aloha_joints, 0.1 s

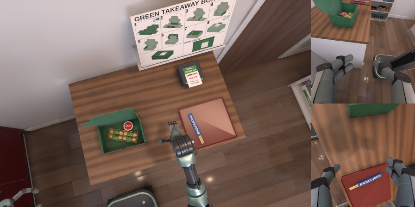R joints 25 37 93 37 -105 13, 548 -442 119, 21 -1 -98, 96 -19 21, 110, tips 0 -64 146, 12 63 147, -12 63 147. L joints 16 37 101 86 -101 26, 472 241 152, 2 -73 -69, -100 -5 3, 46, tips 0 32 146, 12 -31 147, -12 -31 147. Torso joints 753. Base. Camera 523 -343 1147, 20 -6 -98, -31 -95 0
[0.276, 0.643, 1.766, 1.507, -1.758, 0.452, 0.36, 0.000, 0.032, 0.146, 0.012, -0.031, 0.147, -0.012, -0.031, 0.147, 0.435, 0.653, 1.625, 0.652, -1.836, 0.223, 0.87, 0.000, -0.064, 0.146, 0.012, 0.063, 0.147, -0.012, 0.063, 0.147, 0.753, 0.000, 0.000, 0.000]

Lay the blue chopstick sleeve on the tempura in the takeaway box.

[0.276, 0.643, 1.766, 1.507, -1.758, 0.451, 0.36, 0.000, 0.031, 0.145, 0.012, -0.031, 0.147, -0.012, -0.031, 0.147, 0.418, 0.706, 1.609, 0.710, -1.803, 0.351, 0.76, 0.000, -0.057, 0.145, 0.012, 0.053, 0.146, -0.012, 0.053, 0.146, 0.753, 0.000, 0.000, 0.000]
